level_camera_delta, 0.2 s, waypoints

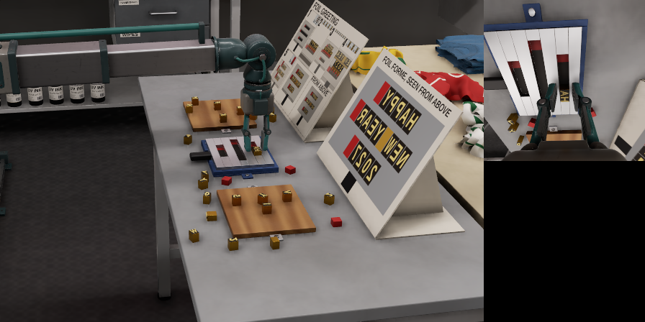R 46 768 1774, 0 100 0, 98 0 19, 27. Base. Camera 808, 1 42 91, 100 -2 0

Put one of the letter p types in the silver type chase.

R498490500500499500500 B500500500
